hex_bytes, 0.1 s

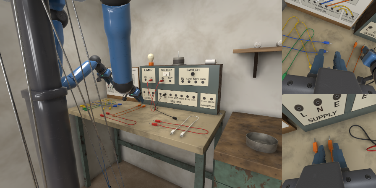R -16 308 1172, 46 74 49, 73 0 -68, 23. L -239 160 1183, 28 74 61, 91 0 -42, 26. Base. Camera 373, -1 22 98, 100 5 0

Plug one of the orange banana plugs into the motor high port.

7FA7FF809800800800C23800800800800800800B84800800800
